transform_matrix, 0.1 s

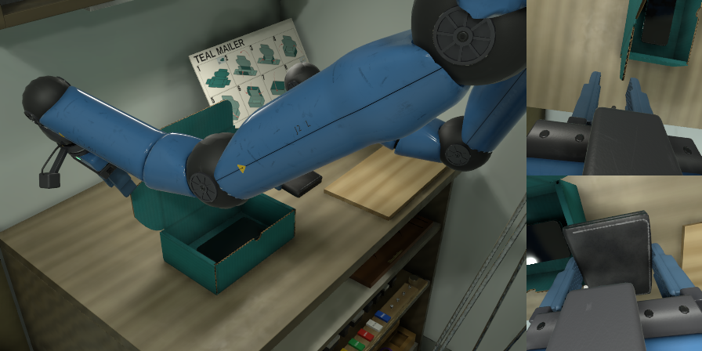R 548 -140 119, 13 -1 -99, -2 -100 0, 87. L 673 207 217, 2 -45 -89, -100 3 -4, 35. Base. Camera -90 706 774, 55 -65 -53, -77 -64 -1
right matrix: 0.991 -0.021 0.132 0.548 -0.020 -1.000 -0.007 -0.140 0.132 0.004 -0.991 0.119; gripper: 0.087
left matrix: -0.048 -0.999 0.020 0.673 -0.890 0.034 -0.454 0.207 0.453 -0.040 -0.891 0.217; gripper: 0.035
base: 0.000 0.000 0.000

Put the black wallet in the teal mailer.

right matrix: 0.991 -0.016 0.131 0.557 -0.016 -1.000 0.000 -0.089 0.131 -0.002 -0.991 0.120; gripper: 0.078
left matrix: -0.048 -0.999 0.020 0.673 -0.890 0.033 -0.455 0.207 0.454 -0.040 -0.890 0.217
